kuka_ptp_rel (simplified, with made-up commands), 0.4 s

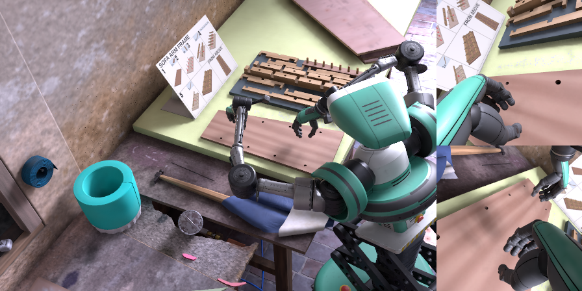R joints 145 43 -104 131 82 -57 56, 462 -2 103, 0 0 -100, 78 63 0, 23, tips 16 30 123, 21 67 125, 4 69 125, -12 71 122, -28 73 109. L joints 115 42 -79 87 76 -68 23, 695 135 103, -1 1 -100, -92 39 2, 31, tips 15 -24 124, 21 -69 125, 4 -70 126, -13 -71 121, -27 -72 109. Torso joints 60. Base. Camera -474 965 1445, 60 -36 -71, -61 -78 -12

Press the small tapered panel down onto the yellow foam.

R: PTP_REL {A1 -0.96, A2 -0.10, A3 -0.65, A4 0.48, A5 -1.96, A6 0.46, A7 1.06}
R: GRIP(31.2)
R: SET_thumb({thumb_x -1.1, thumb_y -8.1, thumb_z 2.5})
R: SET_index({index_x 0.0, index_y 4.6, index_z 0.7})
R: SET_middle({middle_x 0.0, middle_y 1.3, middle_z 1.0})
L: PTP_REL {A1 -1.01, A2 0.91, A3 -0.18, A4 0.72, A5 -1.24, A6 1.31, A7 1.30}
L: GRIP(31.0)
